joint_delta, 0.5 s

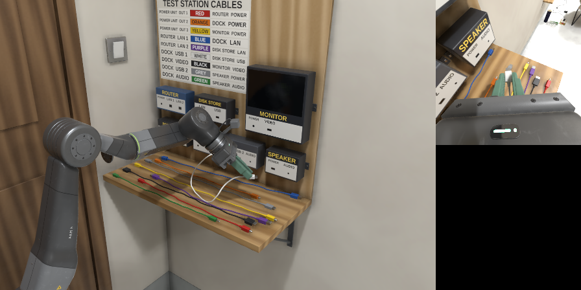R joints 2 28 66 -41 63 67, 660 -200 919, 39 -59 -71, -84 -54 0, 15. Torso joints 125. Base. Camera -201 -777 1426, 72 58 -37, 63 -78 0

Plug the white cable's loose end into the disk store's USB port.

R438421506588469311485 B500500500
